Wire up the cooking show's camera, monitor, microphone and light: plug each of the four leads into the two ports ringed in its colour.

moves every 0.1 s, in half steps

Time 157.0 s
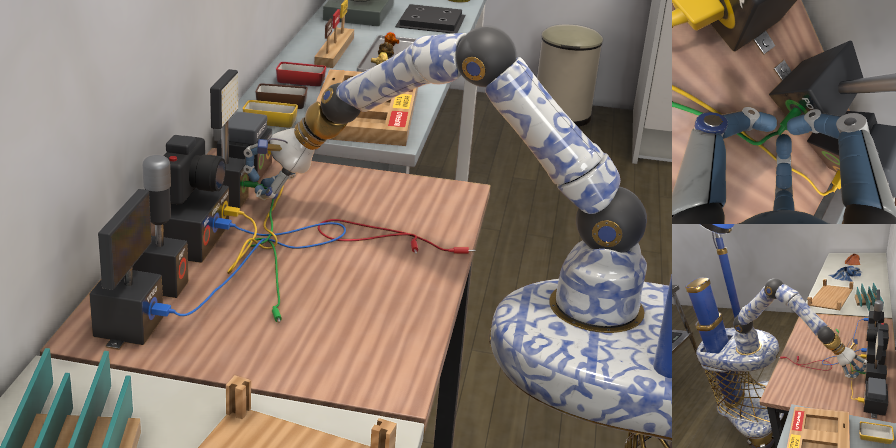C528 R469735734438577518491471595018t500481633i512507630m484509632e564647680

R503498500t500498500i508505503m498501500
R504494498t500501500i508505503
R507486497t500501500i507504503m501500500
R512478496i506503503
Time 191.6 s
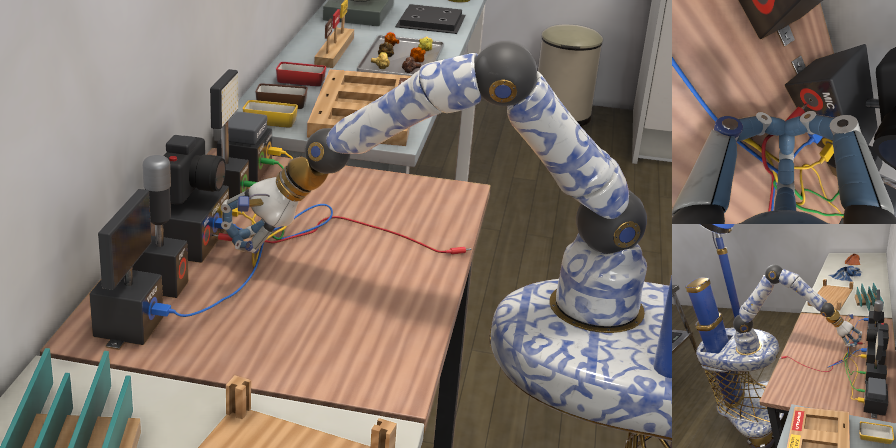C528 R462735679438577516481466592001t500495634i507505631m492509634e566642647

Rt500511492i490494493m511490490
hold
Ri490494492m511490489
hold
R500500500
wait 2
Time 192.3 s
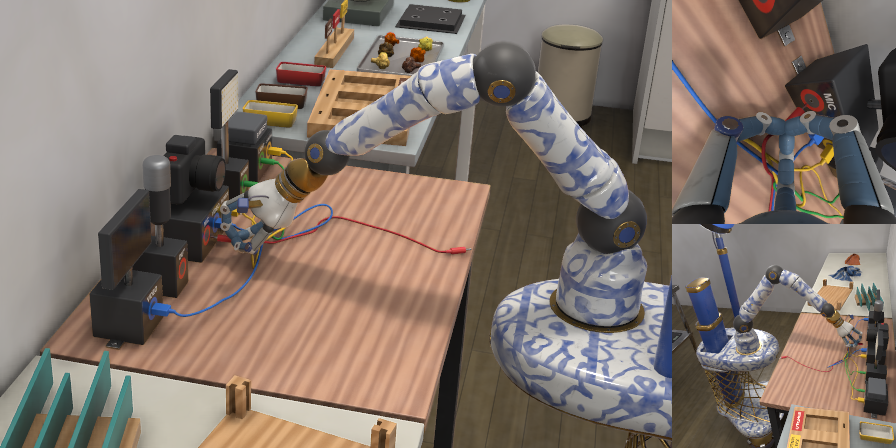C528 R462735679438577516481465592001t500495634i507505632m492509634e566642647

hold
hold
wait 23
R496500502502502501500t500512490i488493490m513489487
R493502503502504504500t500513490i488492490m514488487
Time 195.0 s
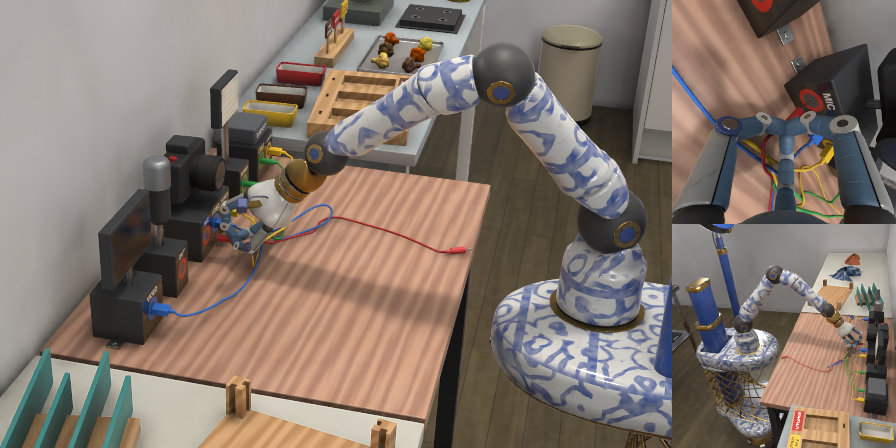C528 R461735680437576517482465592001t500495634i507505632m492509634e565642647

R492502504502506504500
R494502505500506503500
R492502501
R490502503
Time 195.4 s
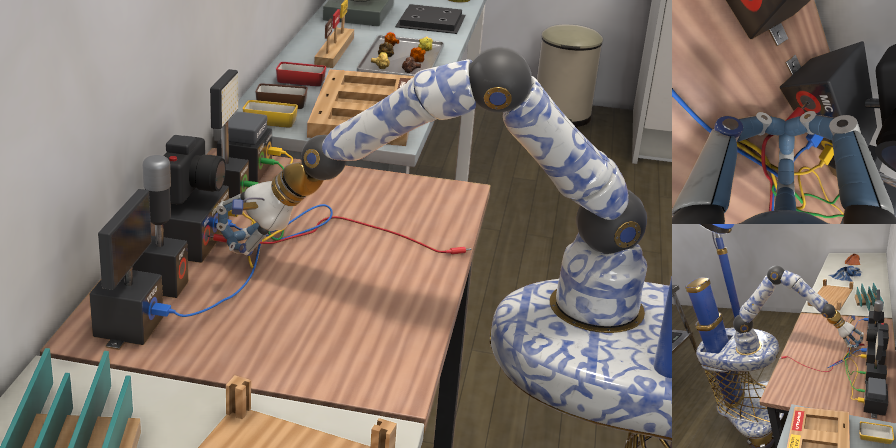C528 R460736680437575519486464592001t500495634i507505632m491509634e564644645

R489502502t500514489i487492489m515488486
R487502505t500515488i485491487m517487484
R487502505t500516486i484490485m519486481
Rt500517486i483489484m519485480
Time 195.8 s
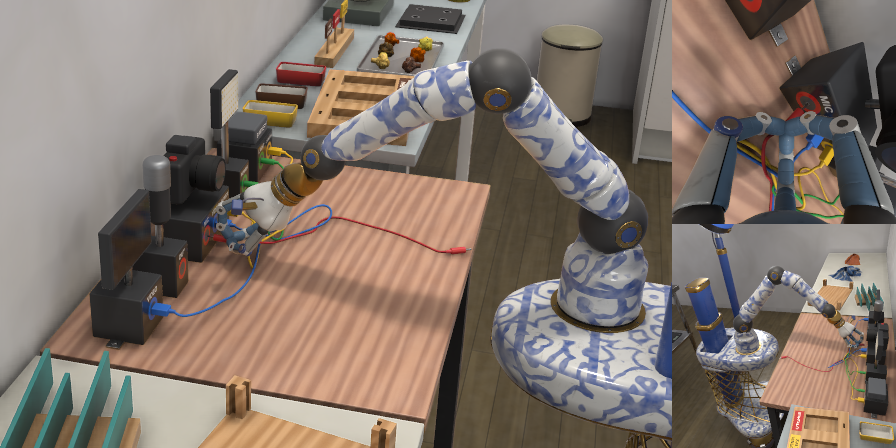C528 R460736680437575519486464592001t500495634i507505631m491508634e564644645

hold
hold
hold
hold
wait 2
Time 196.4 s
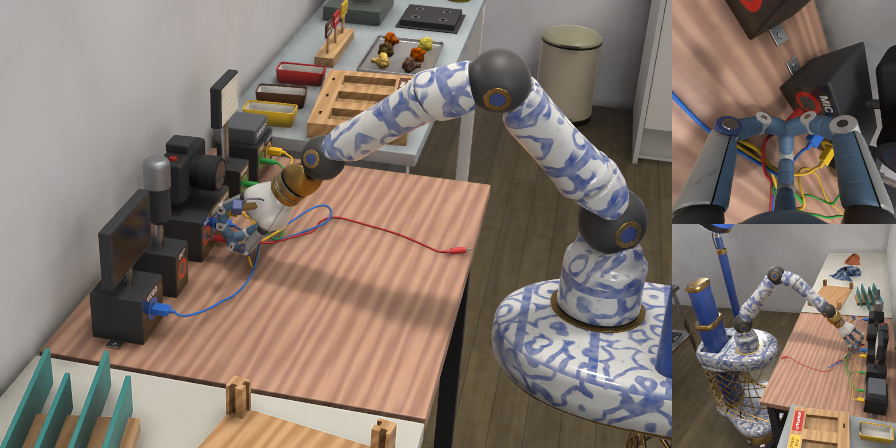C528 R460736680437575519486464592001t500495634i507505631m491508634e564644645

hold
hold
hold
hold
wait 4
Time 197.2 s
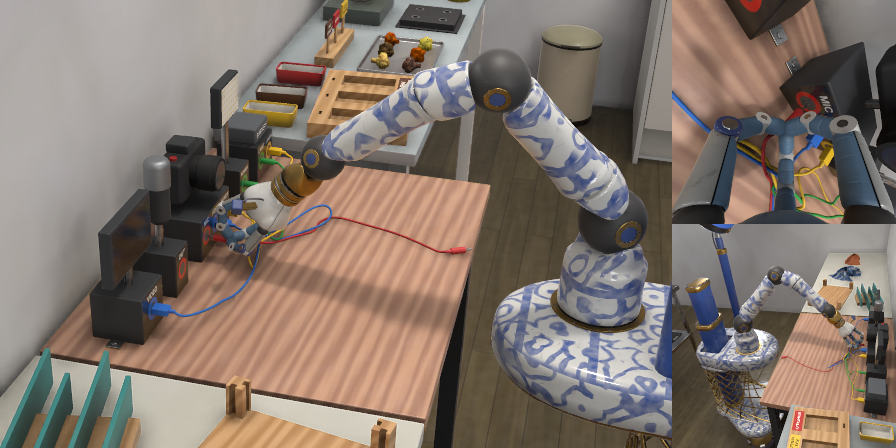C528 R460736680437575519486464592001t500495634i507505631m491508634e564644645

hold
hold
hold
hold
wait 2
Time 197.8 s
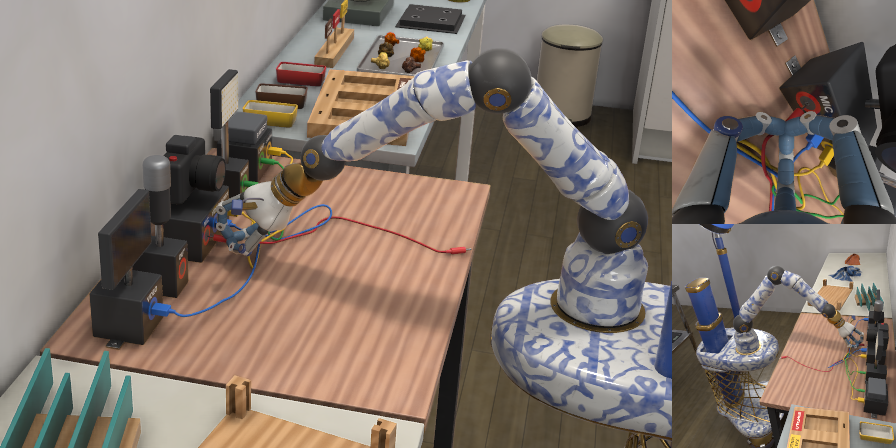C528 R460736680437575519486464592001t500495634i507505631m491508634e564644645

hold
hold
hold
hold
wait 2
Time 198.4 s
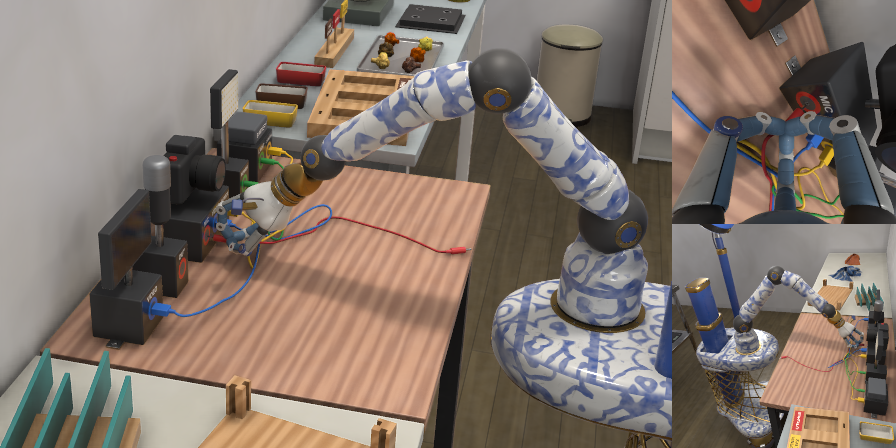C528 R460736680437575519486464592001t500495634i507505631m491508634e564644645

R492500504
R496500502
R503500500
R506500499
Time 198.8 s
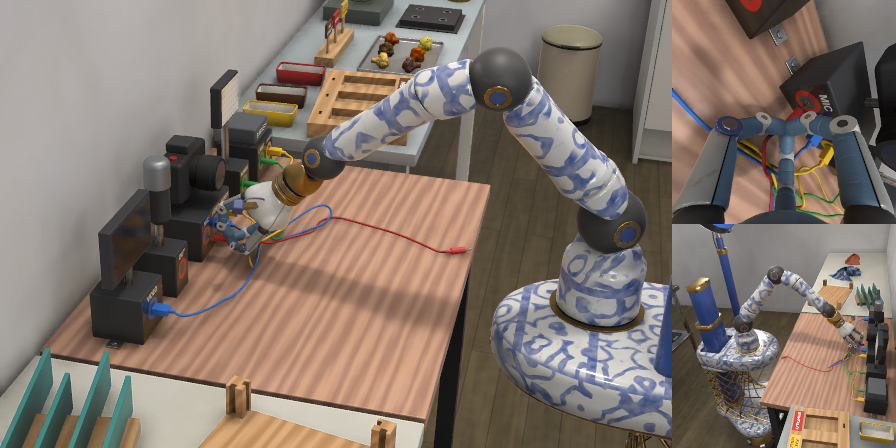C528 R460736680437575520486464592001t500495634i507505632m492509634e564643646

R506500499t500516487i485490486m517486482
Rt500513490i488492490m514488487
hold
hold
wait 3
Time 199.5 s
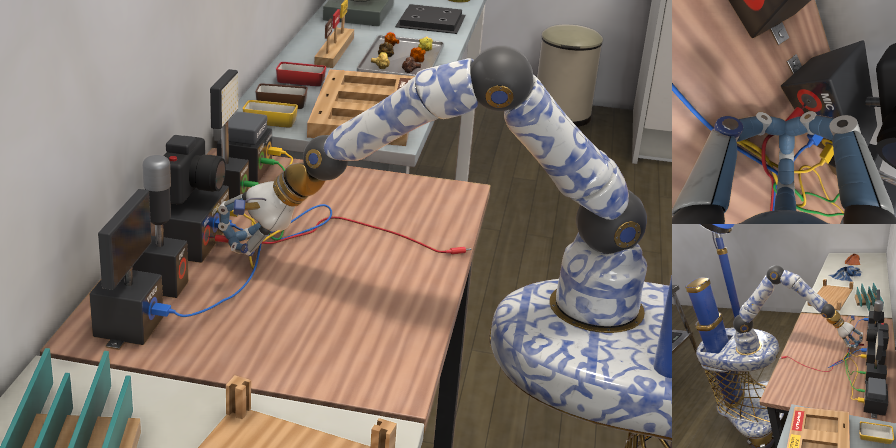C528 R461736680437575520486464592001t500495634i507505632m492509634e565643646

R498498499501500506500
R495496497501498508500
R494496498501498506500
R492500501
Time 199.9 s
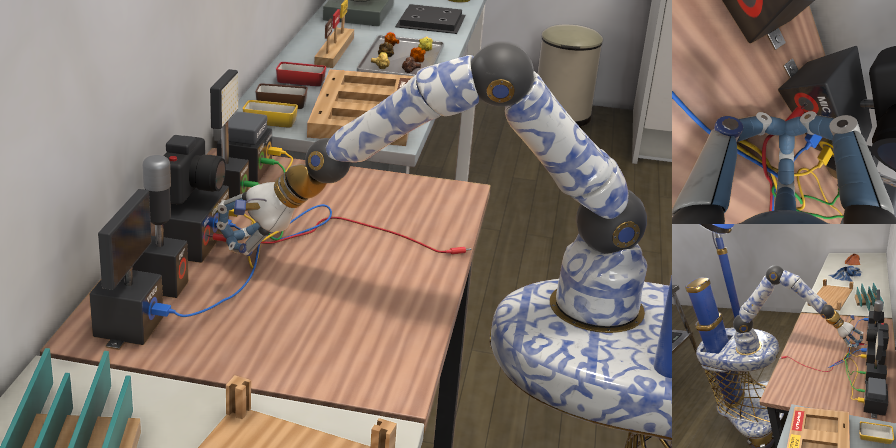C528 R460735680434572520487463592001t500495634i507505632m492509634e565642648

R490502503
R490502503
R492500501t500514489i487491489m515488485
Rt500515488i485490487m517487483
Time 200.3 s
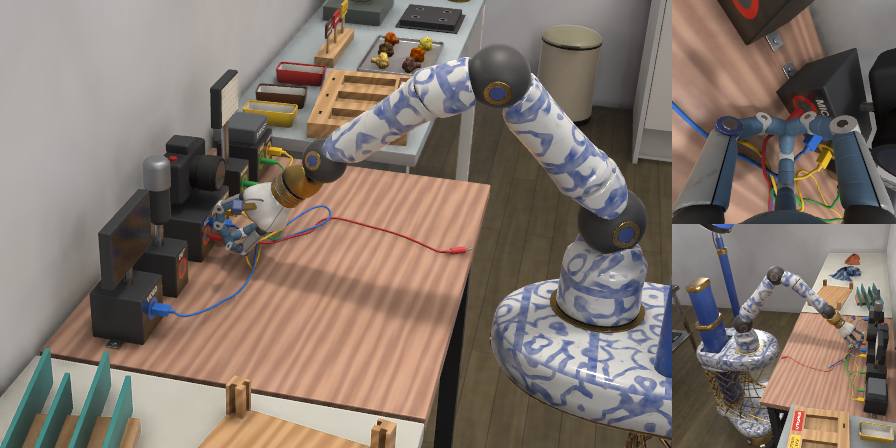C528 R458735680434572519487463592001t500495634i507505632m492509634e564643648

Rt500516486i484489485m518486481
Rt500517486i483489484m519485480
hold
R493500503
R490500503
R488502504
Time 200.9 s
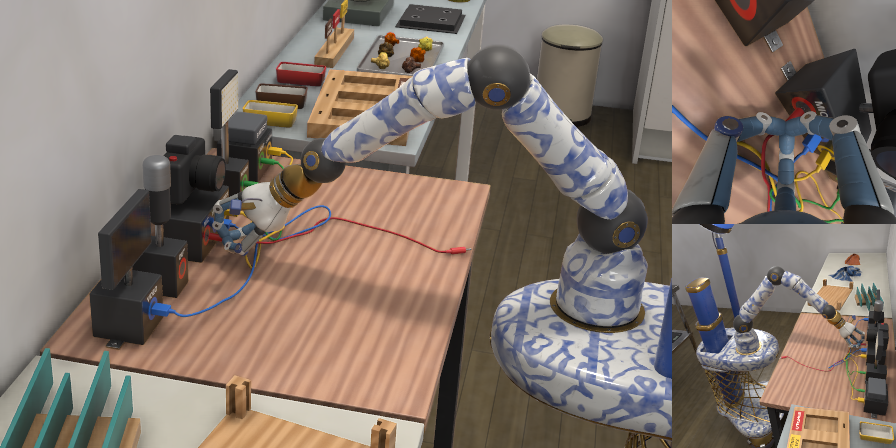C528 R458735680434572519487463592001t500495634i507505632m492509634e564644648

R485502504
R484500506
R481500506
R479502505
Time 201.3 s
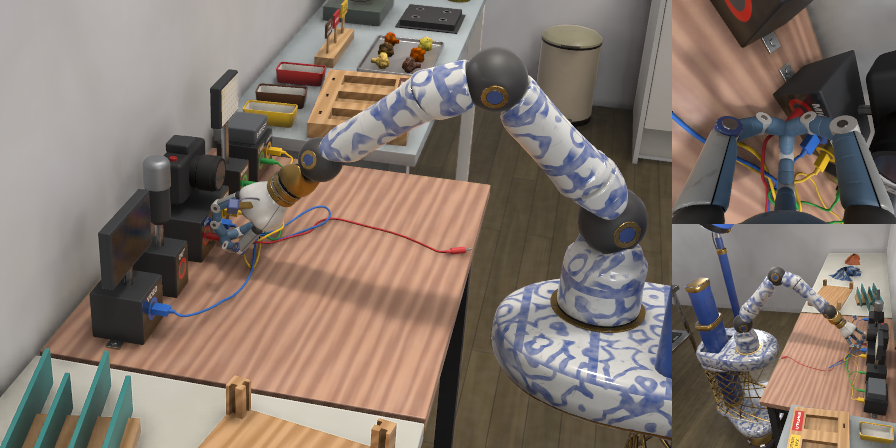C528 R457735681434572519487463592001t500495634i507505632m492509634e563644648

R479502505
R482504505
hold
hold
R489502505t500514488i485490487m517487483
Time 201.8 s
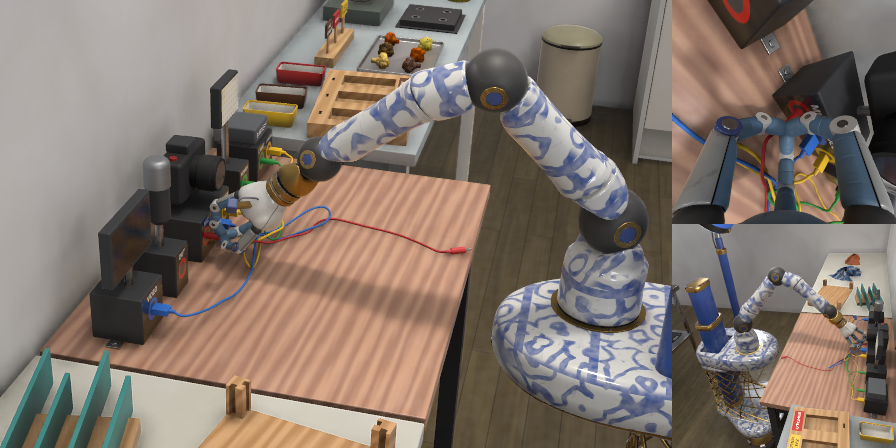C528 R457735680434572519487463592001t500495634i507505631m491508634e562645647

R493500503t500504494i494496494m508492491
R496500502t500491499i506502500m496499497
Rt500487500i510505501m492502498
R500500500t500486501m491503500
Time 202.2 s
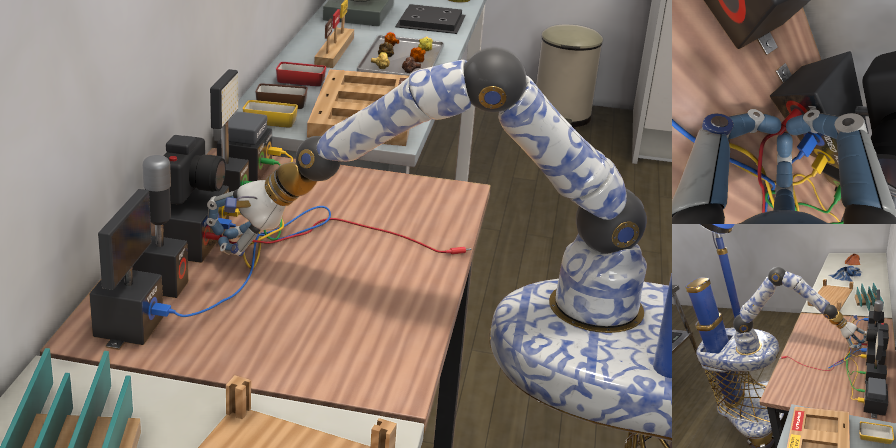C528 R456735681434572519487463592014t500485633i512507631m487508631e563644648

R504500498t500491500
R506498499t500498499m498501501
R507496497
R510488497t500502500
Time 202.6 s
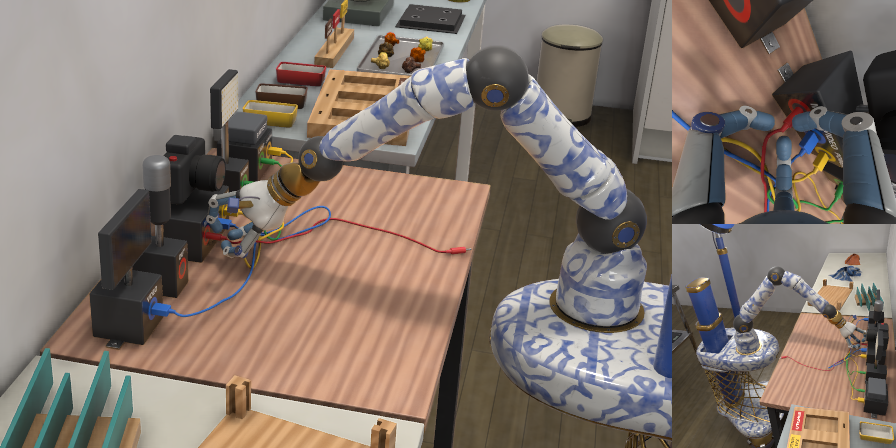C528 R457734680434572519487463592023t500480632i516509632m483510633e563644648

R515480496
R523470495
R526466494
R518476495
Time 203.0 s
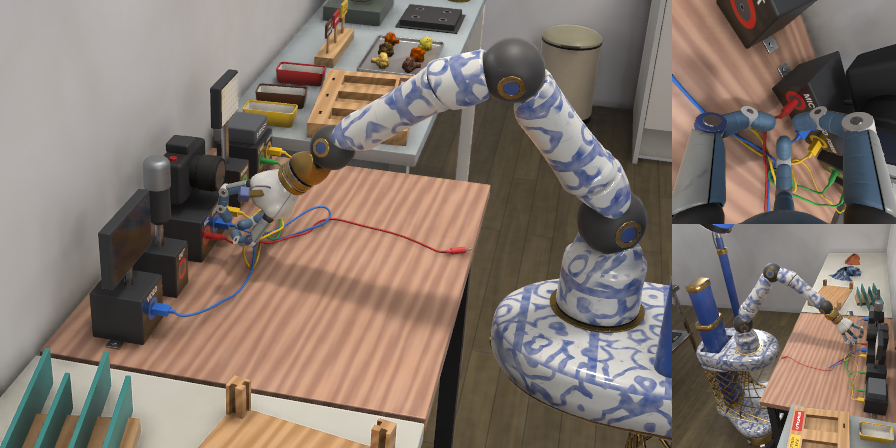C528 R462728679433572519486463592022t500481633i516509632m483510633e569640646

R507492497
R500500500
hold
R503498500
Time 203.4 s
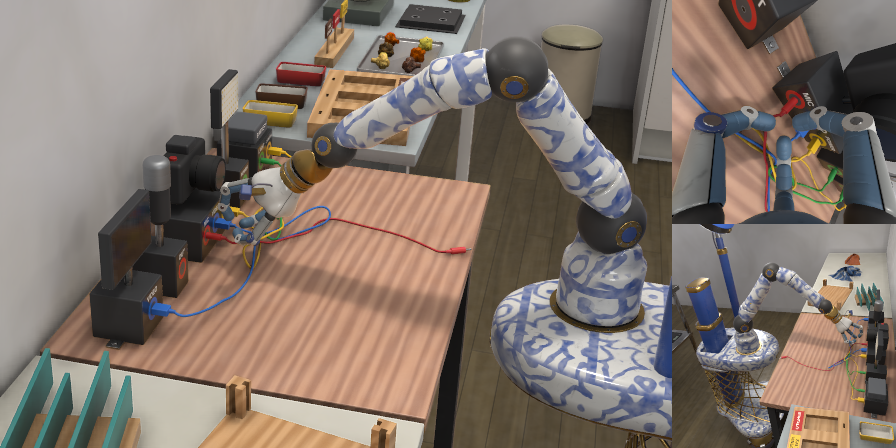C528 R462728679434572519487463592022t500481633i516509632m483510633e570639645

R526488498500490500500
R547478499500478500500
R554480504500470497500
R547490503500464497500
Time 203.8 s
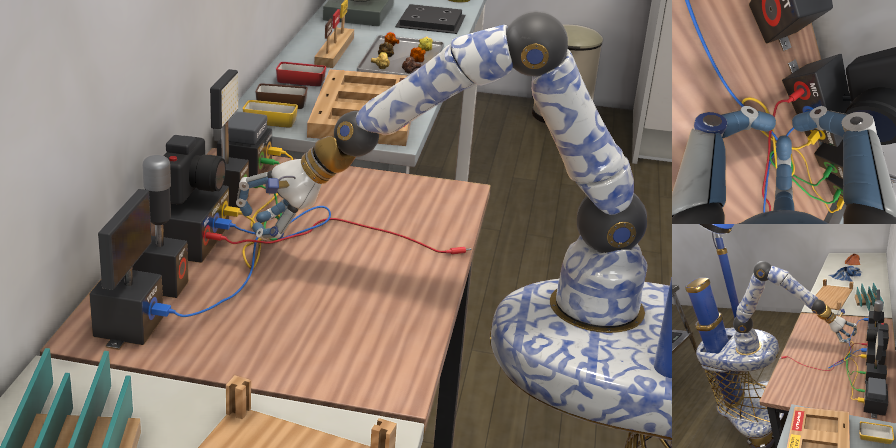C528 R471725678432573508471463588022t500481633i516509632m483510633e578633656

R543492506500462497500e543482584
R540492509500462497500e537490563
R537496504500460497500e527496548
R533498506500460497500
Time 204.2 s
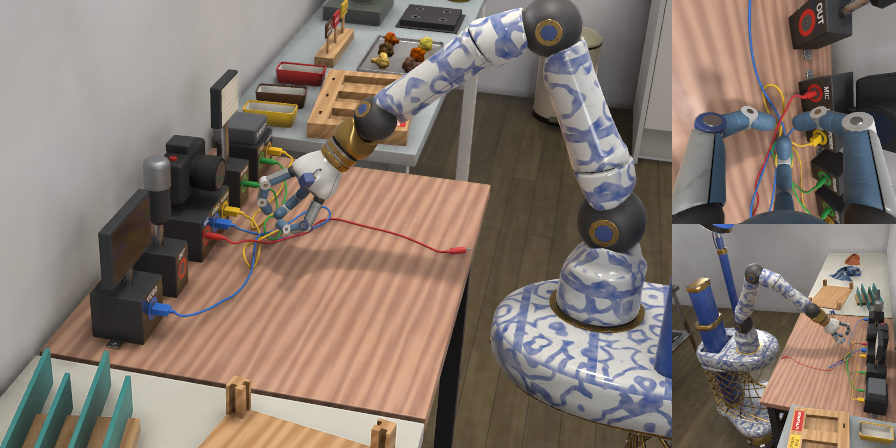C528 R480723679433574489447463577022t500481633i517509632m483510633e586630671

R531500507500460497500
R531500507500460497500
R529502508500462497500
R527502507500462497500
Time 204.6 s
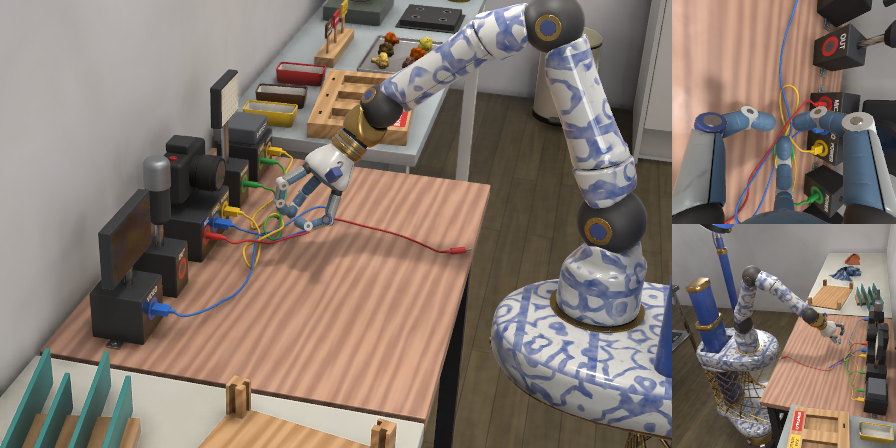C528 R486723680440575471427464558022t500481633i517509632m483510633e588631676

R525502506500462497500
R527502507500462497500
R527502507500462497500
R523502506502462497500
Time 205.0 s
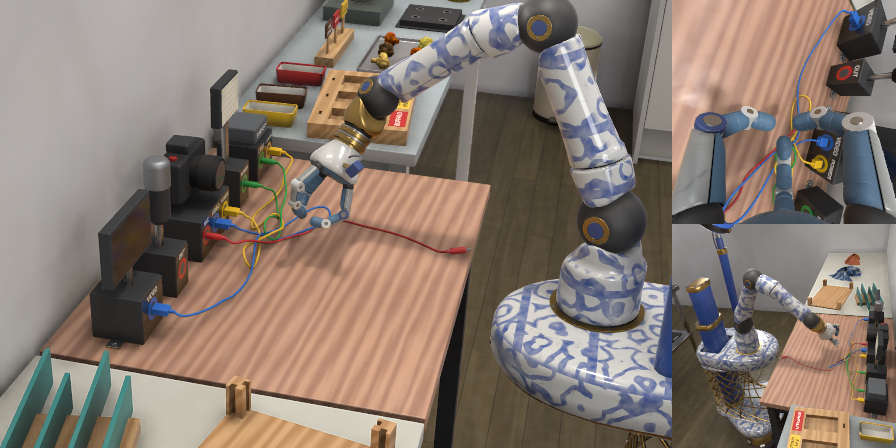C528 R492724681452576456413465535022t500481633i517509632m483510633e587633681

R523500506502462497500
R524502504501464498500
R524502504501464498500
R523502506501462498500
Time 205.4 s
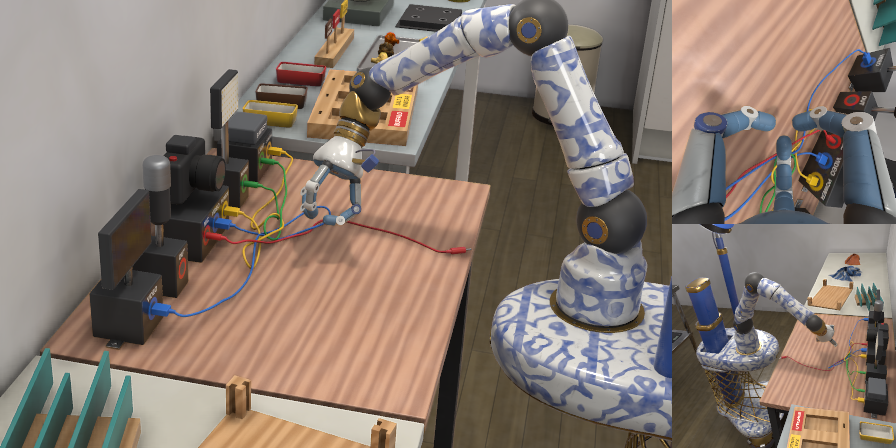C528 R498724682466577446407466509022t500481633i517509632m483510633e584635686

R521500505502462497500
R522500503502462497500
R520500502501462498500
R519502504501462498500
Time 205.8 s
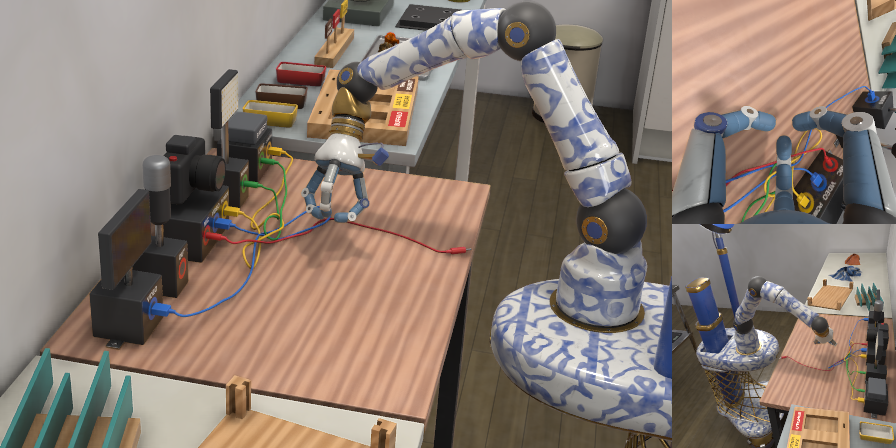C528 R503724682484578440407467482022t500481633i517509632m483510633e581639690

R522502503501462498500
R522500503503462500500
R520500502503464500500
R520502502503464500500
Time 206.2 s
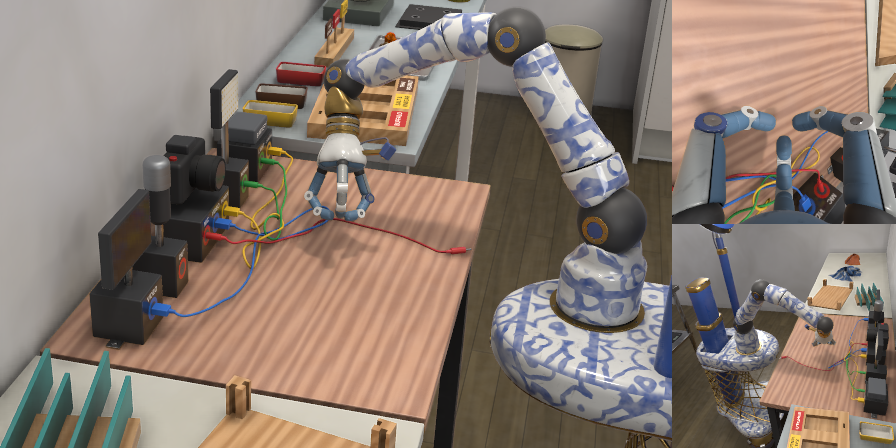C528 R508725683501579439416468456022t500481633i517509632m483510633e577642692

R520502502501462498500
R522500503501462498500
R522500503503462500500
R522500503503462500500
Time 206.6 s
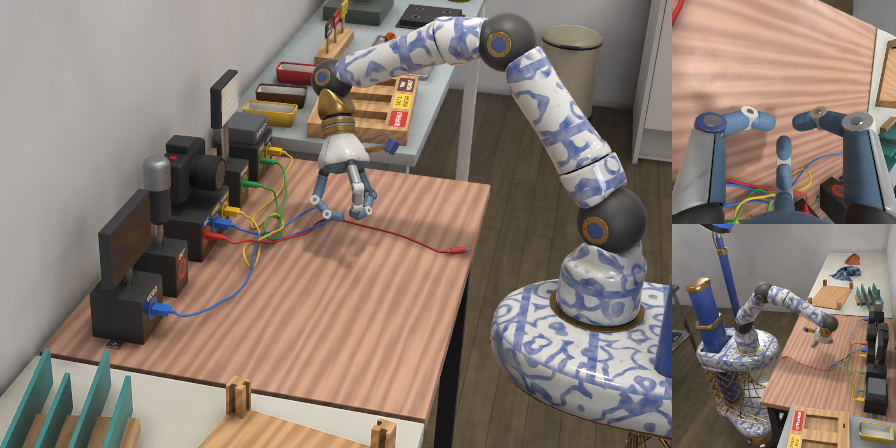C528 R514725684518580443432468434022t500481633i517509632m483510633e574645693

R522502501503462500500
R522502501503462500500
R523500502503462500500
R523500502502464501500
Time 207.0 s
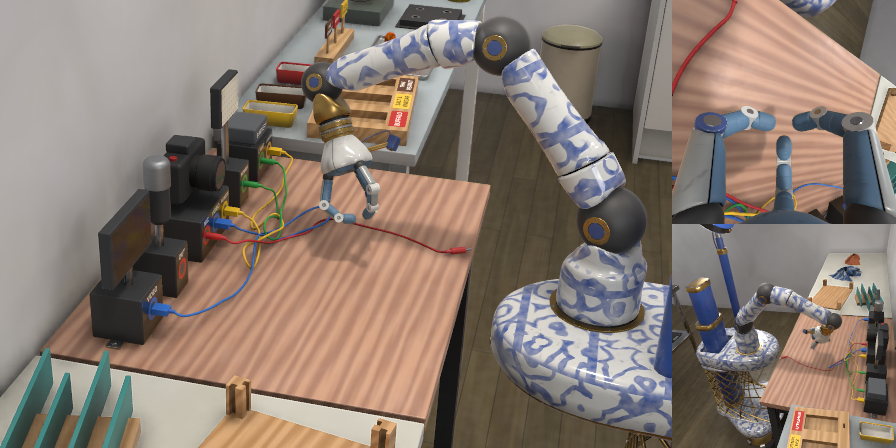C528 R519725684533581452453470417022t500481633i517509632m483510633e572646692

R523500502502462501500
R523500502503462500500
R523500502503462500500
R526500501502462501500
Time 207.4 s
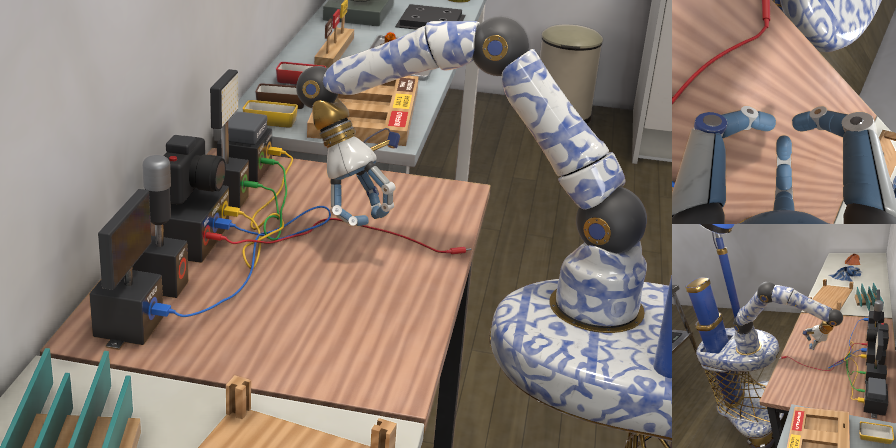C528 R524725685544582464478471407022t500481633i517509632m483510633e571646690

R528500502502462501500
R526502501502462501500
R526502501502462501500
R528500502502464501500
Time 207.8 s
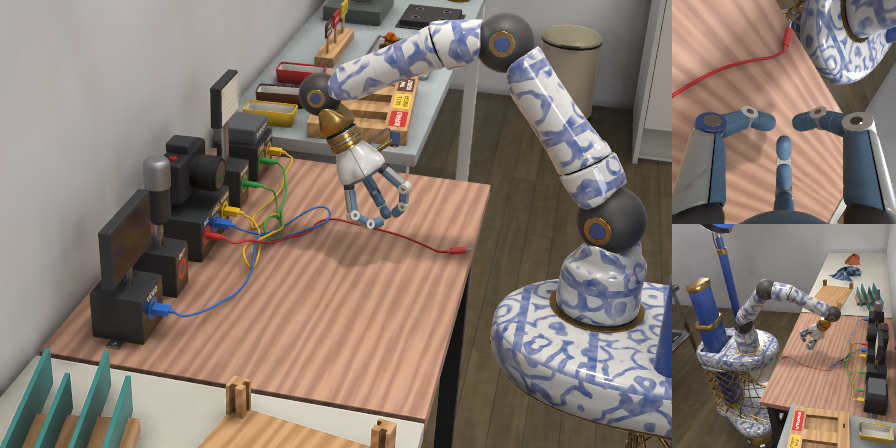C528 R530726686552583478506471404022t500481633i517509632m483510633e572643688

R530500502502464501500
R532500503502462501500
R532502503502462501500
R532502503502464501500
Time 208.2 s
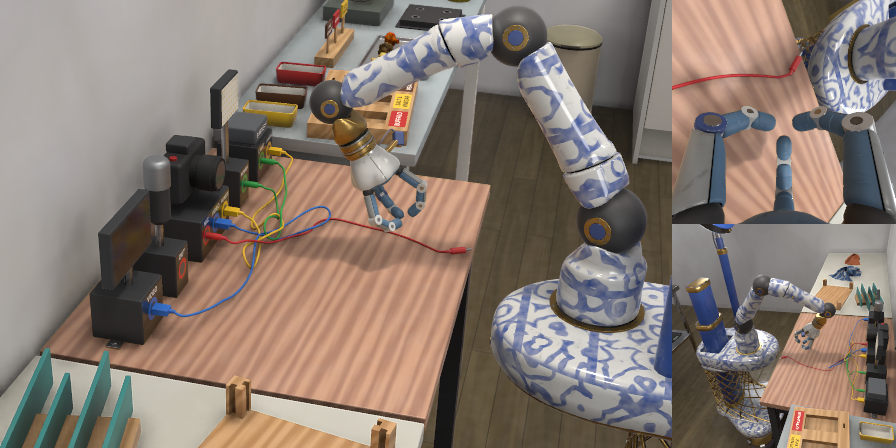C528 R537726687555584494532472410022t500481633i517509632m483510633e576639684

R520500502502478501500
R507498500
hold
hold
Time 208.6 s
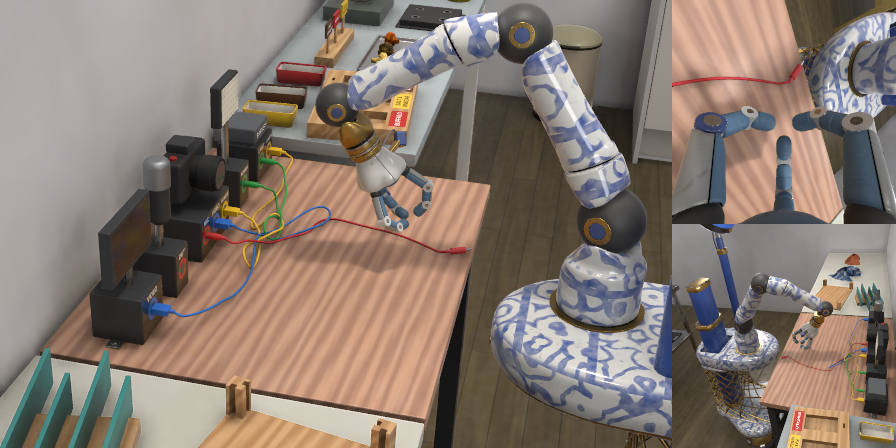C528 R539726687554584498538473412022t500481633i517509632m483510633e578637683

R519502501499486502500
R537504504499470502500
R548506505500462503500
R550510506500464503500
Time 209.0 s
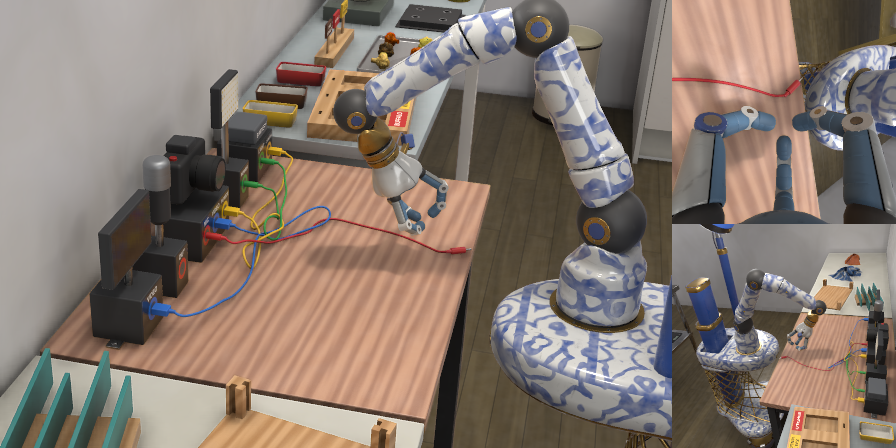C528 R547728688552585509557473422022t500481633i517509632m483510633e583634680

R547520503502476501500
R537528504500490500500
R519520504500496500500
hold
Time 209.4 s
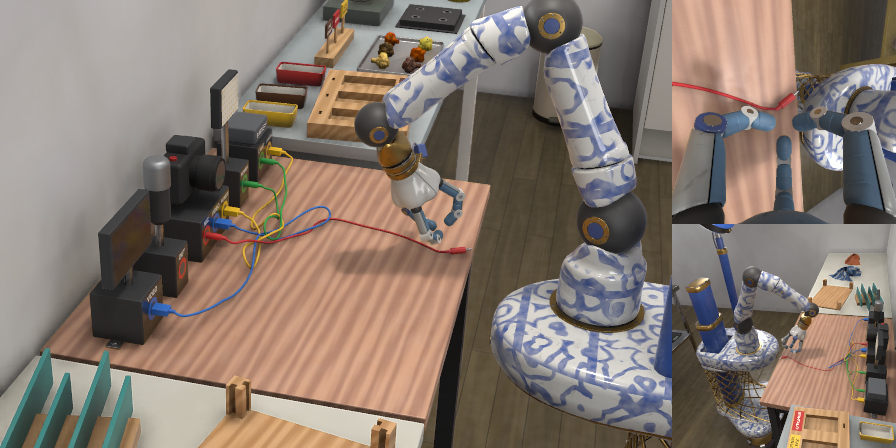C528 R553732689551585514564474427022t500481633i517509632m483510633e588631678

hold
hold
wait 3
R511516505500502500500
R519534511
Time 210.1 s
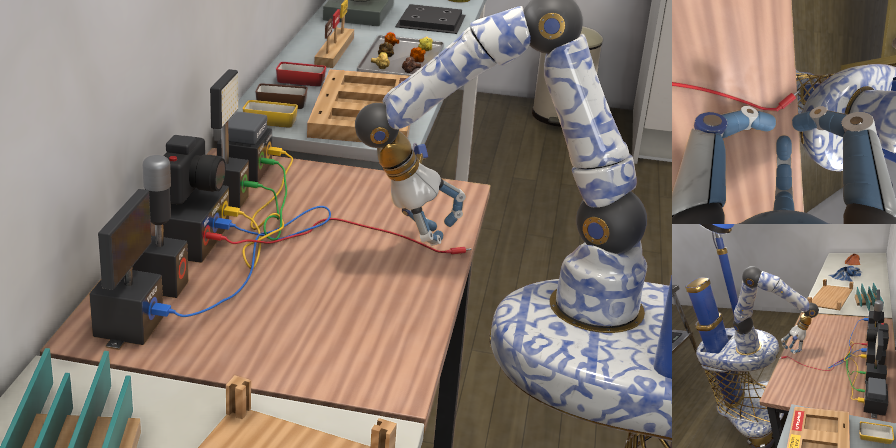C528 R554733690551585514563474427022t500481633i517509632m483510633e588631678

R521538512
R517534507
R514528505500502500500
R512524504
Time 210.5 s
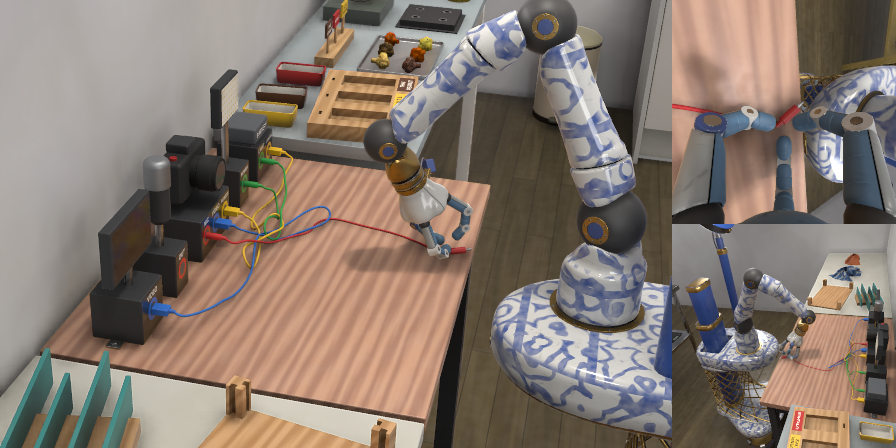C528 R558741691551585513562474426022t500481633i517509632m483510633e586632680

R509520501
R507516500
R504508501
hold
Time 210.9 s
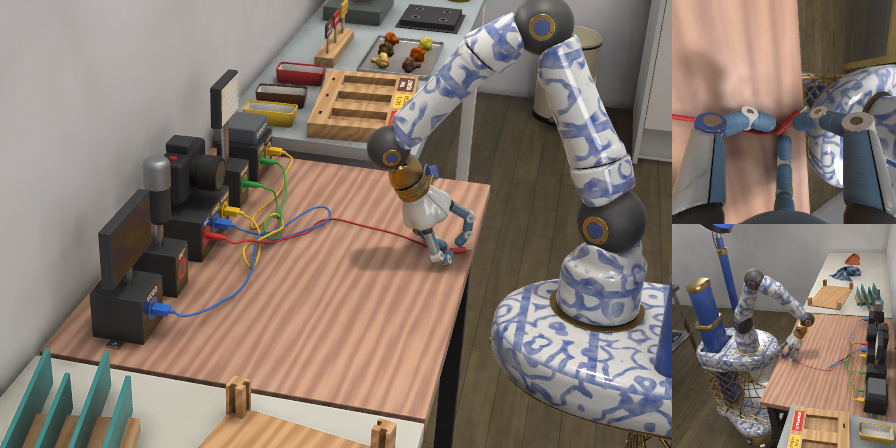C528 R559743692551585513562474426022t500481632i517509632m484510632e586633681

hold
R502504501t500504500i496498500m503497500
R502502504
Rt500504500i496498500m503497500
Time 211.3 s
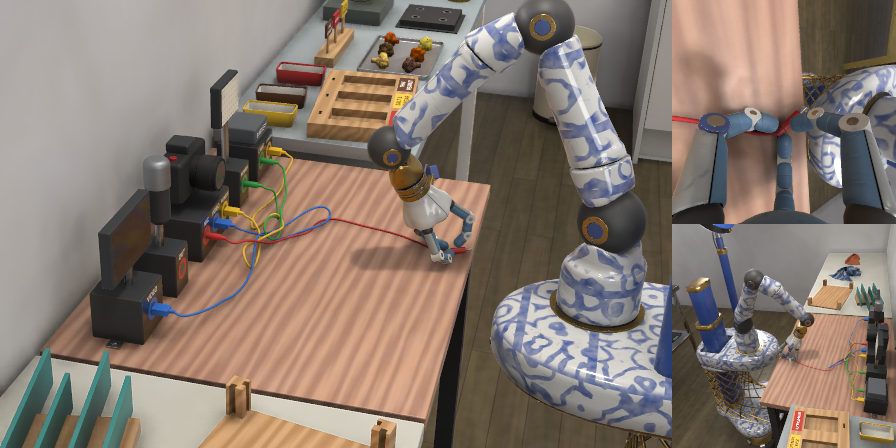C528 R559744692551585513562474426015t500485632i514508632m487508632e586633681

Rt500504500i496498500m503497500
R500502500i496498501m503497501
Rt500504500i501500500m501499500
R499504502t500504501i501500500m499500500
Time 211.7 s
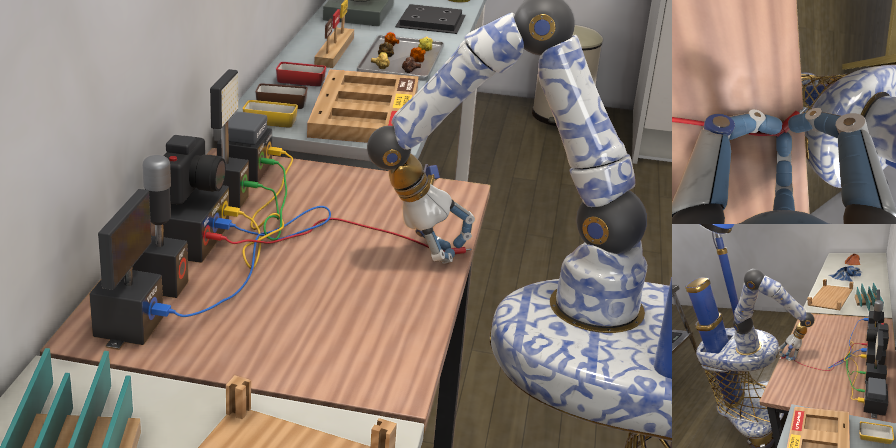C528 R560744692551585513562474426010t500489632i513507633m488507633e586633681

Rt500504501
R499502502501498496500t500504500
R500502500502498494500t500502498i497498498m502498498
R500500500503500492500t500503497i495497497m505496497
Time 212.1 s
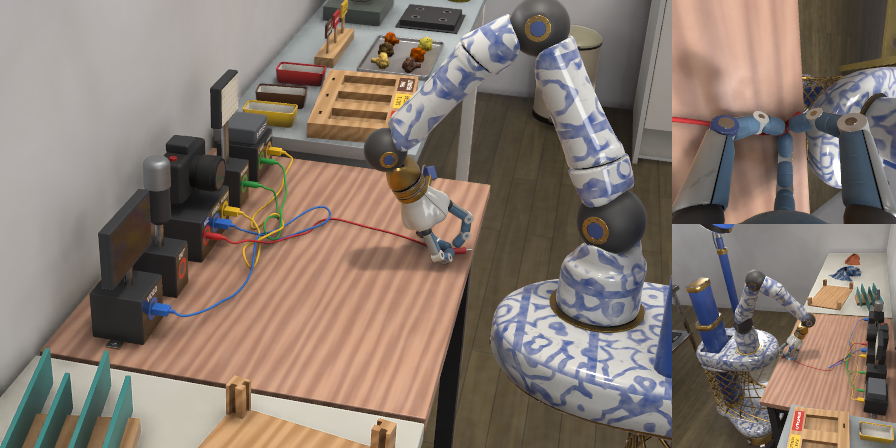C528 R559744692554583513562472426007t500492632i512507632m489508631e584634682

R500500500502500490500i495497497
R500500500503500492500t500503498i496498498
R500498500m505496497
Rt500504497i497498499m505495496
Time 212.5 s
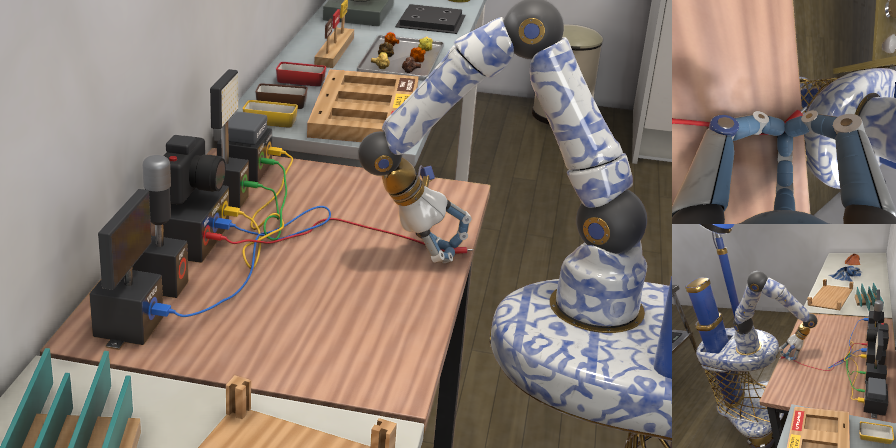C528 R560743692557581514560471426004t500492632i508505629m490507632e582635682

R500498500t500505497i497498499m506495496
Rt500506496i496498498m507494495
Rt500507496i496498498m508494495
Rt500507495i495497497m509493493
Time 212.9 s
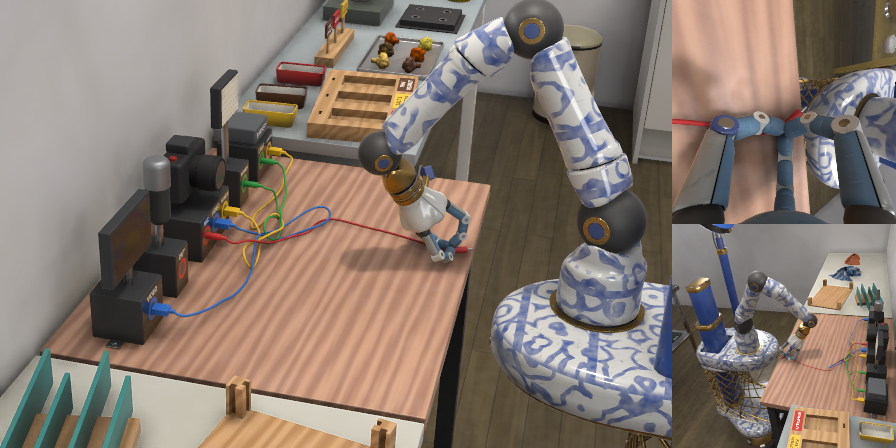C528 R560743692557581515560471426002t500493633i507504629m491508632e582635682

Rt500508495
Rt500509494i494496496m510492492
hold
Ri494495495m511491491
hold
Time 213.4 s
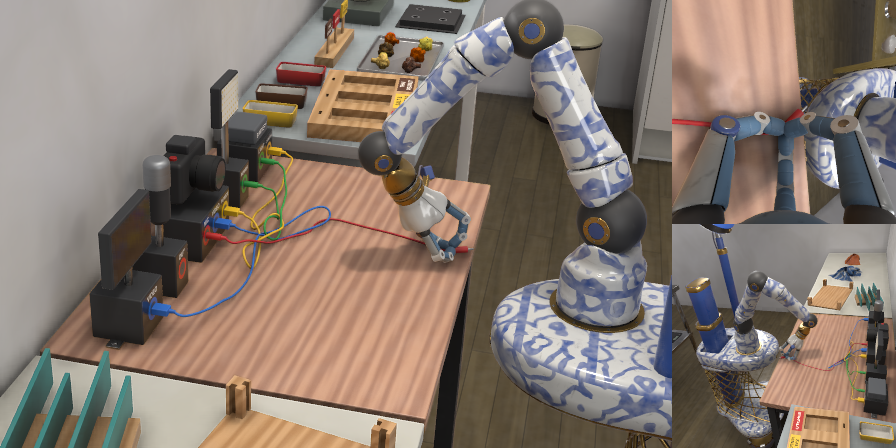C528 R560743692557581515560471426002t500493633i506505629m491508633e582635682

Ri493495495
hold
Rt500509493
hold
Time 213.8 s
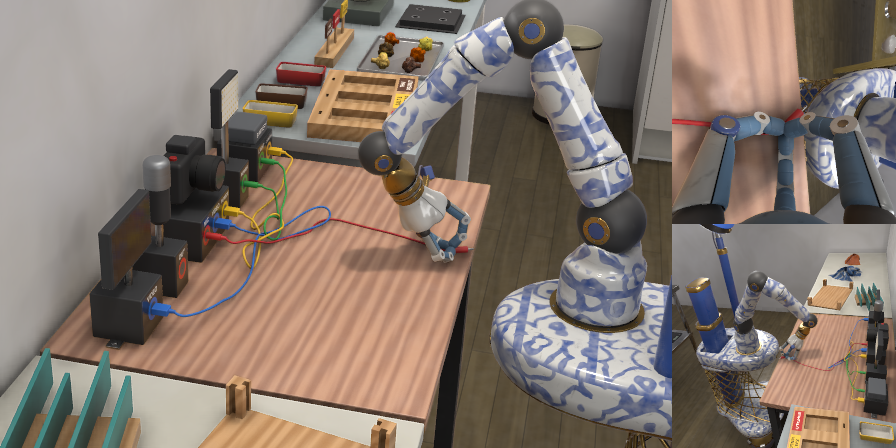C528 R560743692557581515560471426001t500493633i506505630m491508633e582635682

hold
hold
hold
hold
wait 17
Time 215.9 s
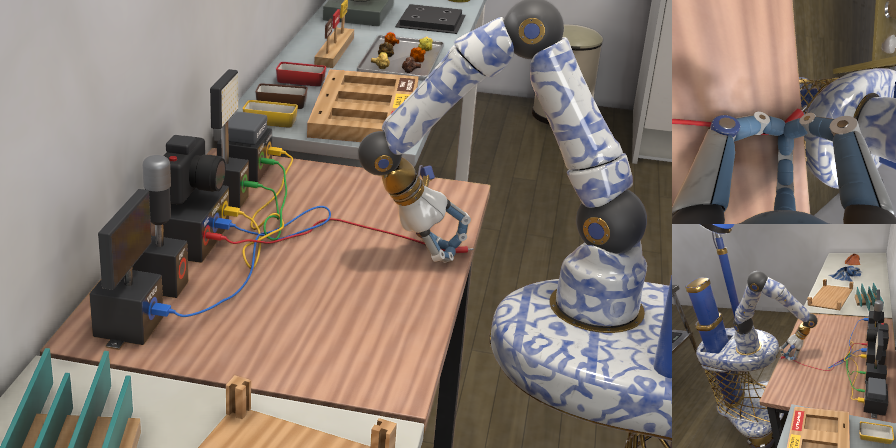C528 R560743692557581515560471426001t500493633i505505630m491508633e582635682

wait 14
Rt500510493
hold
hold
hold
hold
hold
hold
hold
hold
hold
hold
hold
hold
hold
R500486500
R500472500500504500500
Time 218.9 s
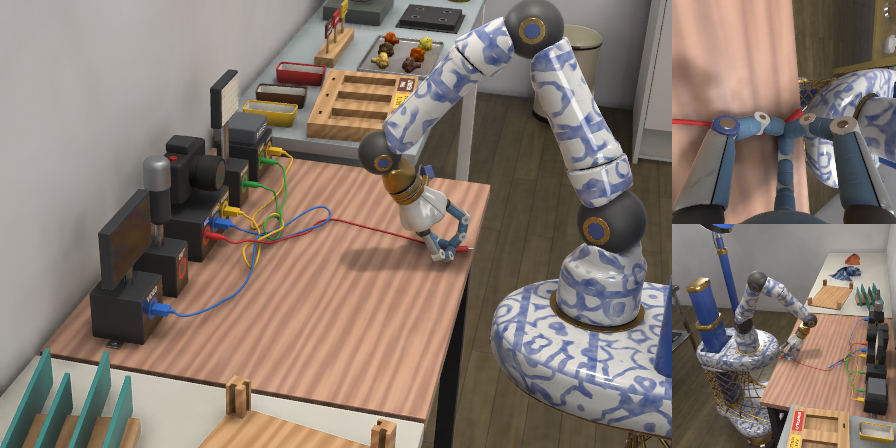C528 R559742692557581515560471426001t500493633i505505630m491508633e583635682

R494460498498512499500
R483454496498522499500
R471456489500530500500i494494494m512491490
R460464484501536498500t500511492i492493493m514490489
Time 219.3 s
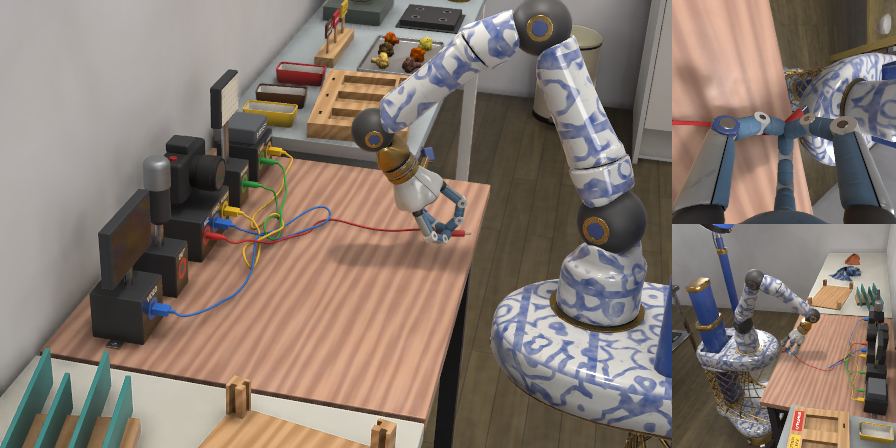C528 R556733691559581506549470418001t500493633i505505630m491508633e585633681

R455476483500538497500t500512491i491492492m515489487
R453484484498538499500t500513490i490492491m516489486
R457490484498538499500
R458496483498540499500
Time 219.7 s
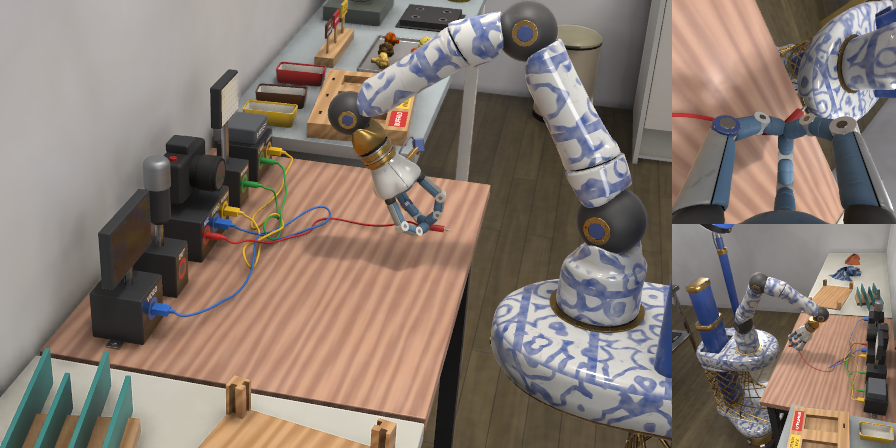C528 R546729686559580489523470408001t500493633i505505630m491508633e579637684

R462498485500538500500
R462498485500538500500t500510493i494494495m512491490
R466500486498538499500
R468500487498538499500
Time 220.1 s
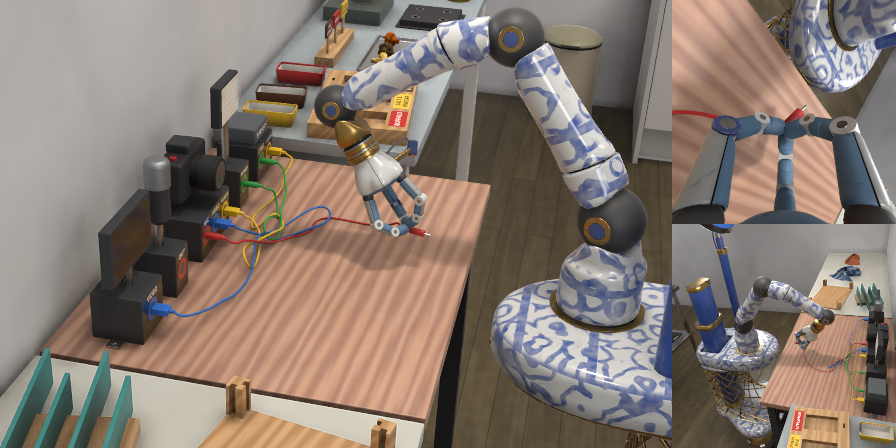C528 R538729683554579472496469405001t500493633i505505630m491508633e575641687

R465498487499538502500
R468500487499538502500
R469500488498538499500
R469498488498538499500
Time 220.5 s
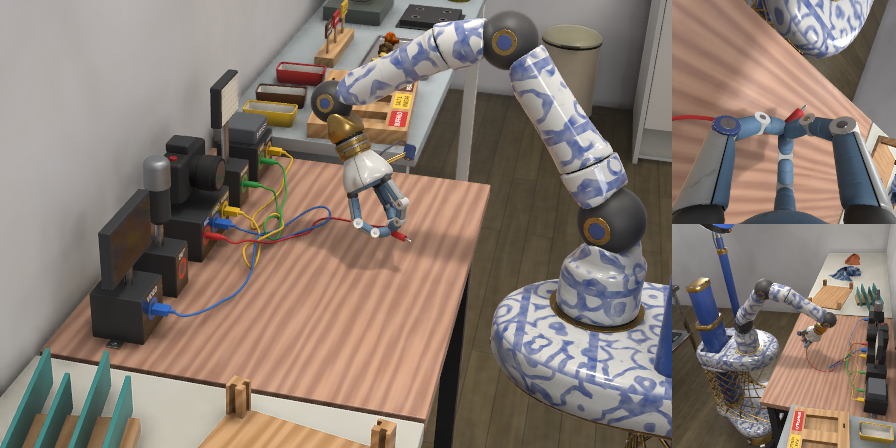C528 R530728679544579458469469410001t500493633i505505630m491508633e574643689

R469498488499538502500
R470500486499538502500
R472500488500538500500
R472500488498538499500
